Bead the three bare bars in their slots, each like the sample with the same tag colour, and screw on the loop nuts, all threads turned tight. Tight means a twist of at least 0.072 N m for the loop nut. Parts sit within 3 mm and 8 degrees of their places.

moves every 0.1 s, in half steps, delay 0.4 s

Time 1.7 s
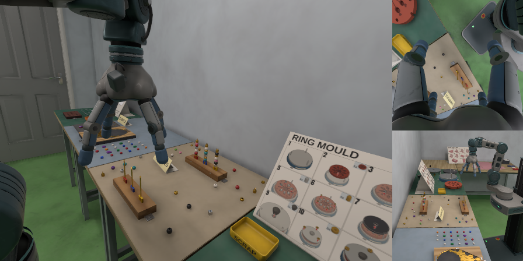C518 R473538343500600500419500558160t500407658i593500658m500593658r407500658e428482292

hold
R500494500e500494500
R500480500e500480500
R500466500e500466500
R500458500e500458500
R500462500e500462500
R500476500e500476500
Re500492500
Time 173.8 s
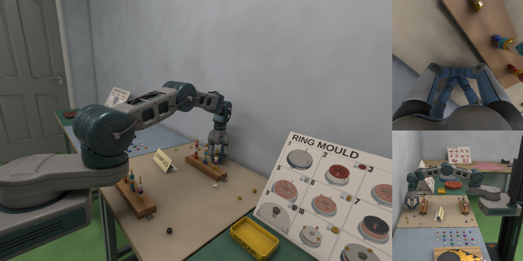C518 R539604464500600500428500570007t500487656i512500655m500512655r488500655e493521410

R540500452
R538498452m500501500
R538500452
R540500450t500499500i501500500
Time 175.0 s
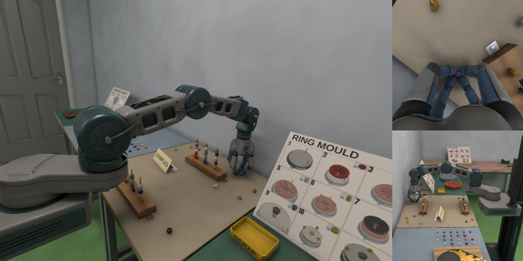C518 R561604436500600501428500570015t500483658i517500657m500516657r483500658e504523395

hold
Rt500496500i504500501m500505501r496500500
R500498500
R500496500i504500500
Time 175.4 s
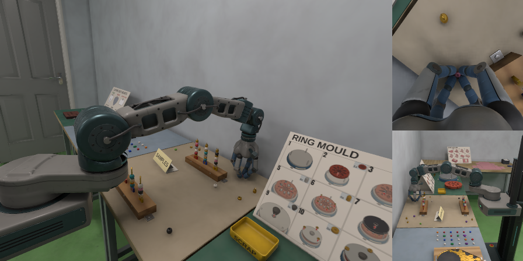C518 R564604433500600500428500570015t500483658i517500657m500516657r483500658e505524393

R500494500m500502500
R500482500
R500470500
R498470500500504500500e498494496
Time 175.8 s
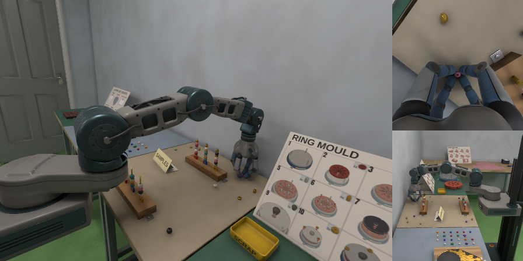C518 R564604433500600500428500570020t500480658i519500658m500520658r480500658e505523393

R498478500500510500500
R498486498500526500500
R494490500500544500500
R492494500500558500500
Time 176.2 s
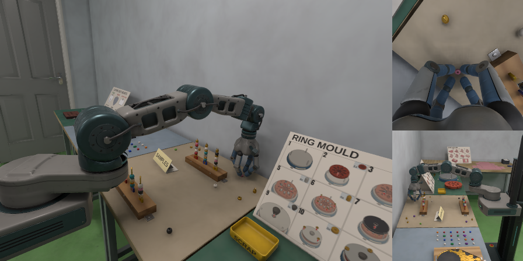C518 R564600433500600500428500570024t500479658i521500657m500521658r479500658e505522393

R494494498500564500500
R494494498500564502500
R492494498500564502500
R490496498500564500500
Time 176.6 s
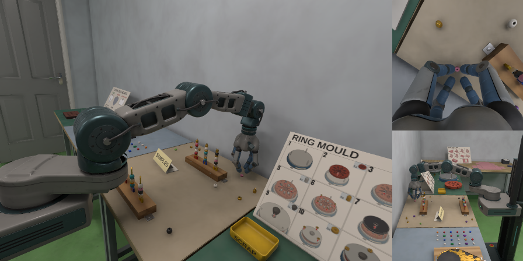C518 R563597433500600500443500582024t500479658i521500657m500521658r479500658e504520392

R490496496500564500500
R490498496500564500500e496490494
R490500498500562500500
R492502498500552500500
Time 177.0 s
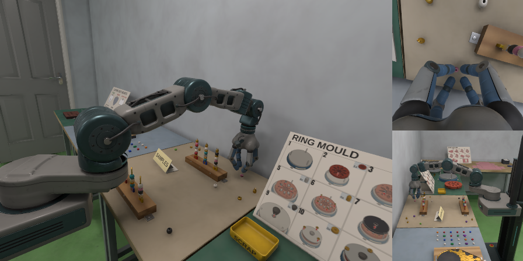C518 R562596432500600500487500599024t500479658i521500657m500521658r479500658e503516392

R494504500500536500500
R498502500500518502500
hold
R500500500500500500500
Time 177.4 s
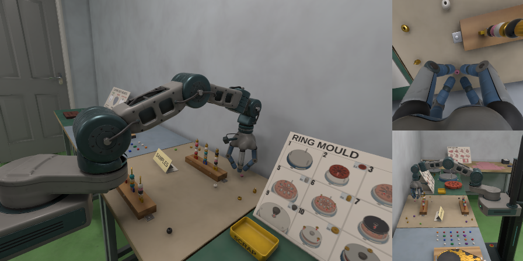C518 R560595431501600500538500592024t500479658i521500657m500521658r479500658e502513392

hold
hold
Rt500499500r499500500
Rt500489503i514500504m500510503r485500504
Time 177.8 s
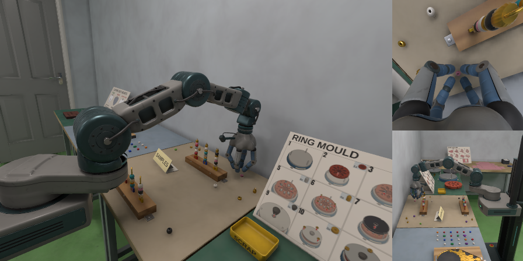C518 R559596431500600500549500587024t500479658i521500657m500521658r479500658e502512392

Rt500466507i546500507m500534507r459500507
Rt500451505i584500493m500557504r422500495
Rt500445498i584500481m500558498r421500484
Rt500458493i562500474m500544493r442500480
Ri531500480
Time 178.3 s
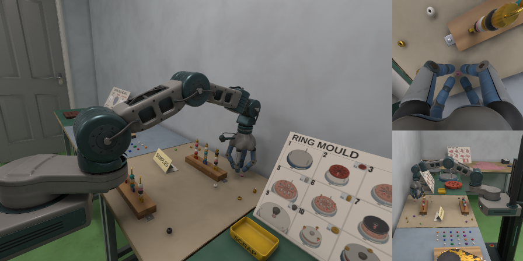C518 R559596431500600500549500587034t500473660i527500659m500526659r472500660e502512392

Ri513500490r485500490
Ri506500495r491500493
R500498500t500505499m500495499r490500493
R500492500t500512500m500489500
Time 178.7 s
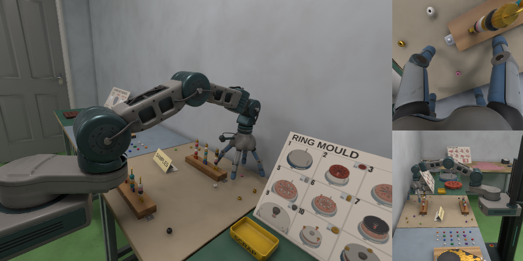C518 R559596431500600500549500587156t500412660i615500645m500586660r391500649e502512392

R500484500m500488500
R500482500t500511500m500489500
R500482500t500511500m500489500
R500482500t500511500m500489500
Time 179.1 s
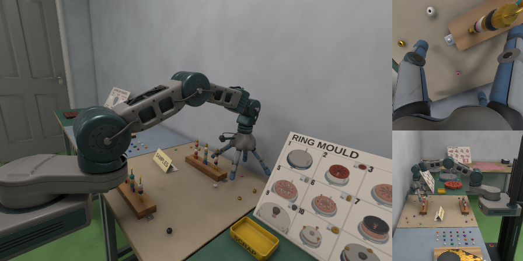C518 R559596431500600500549500587160t500408658i624500638m500592658r380500641e502512392

R502480500t500511500m500489500
R502480500t500511500m500489500
R504482500t500511500m500489500
R506486502t500511500m500489500
